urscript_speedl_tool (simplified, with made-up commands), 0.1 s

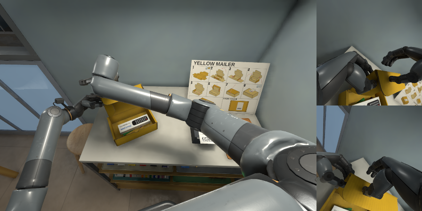R -223 467 484, 0 100 0, -33 0 94, 40, tips 17 20 123, 26 77 125, 6 77 124, -15 77 121. L -270 514 459, 94 23 26, 32 -25 -92, 21, tips 19 -21 122, 24 -57 124, 6 -60 123, -14 -61 120. Base. Head -17 50. Camera 693, 0 77 64, 100 0 0

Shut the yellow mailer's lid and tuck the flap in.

right: speedl(in_tool([0.000, 0.000, 0.000, 0.00, 0.00, 0.00]), a=5)
right: rq_move(153)
right: set_thumb([0.000, 0.000, 0.000])
right: set_index([0.000, 0.000, 0.000])
right: set_middle([0.000, 0.000, 0.000])
right: set_ring([0.000, 0.000, 0.000])
left: speedl(in_tool([-0.005, 0.010, -0.028, 0.00, 0.00, 0.00]), a=5)
left: rq_move(128)
left: set_thumb([-0.013, 0.015, 0.004])
left: set_index([-0.005, 0.036, 0.020])
left: set_middle([0.000, -0.047, 0.000])
left: set_ring([0.000, 0.000, 0.000])
set_base([0.000, 0.000, 0.01])
set_head([0.00, 0.00])
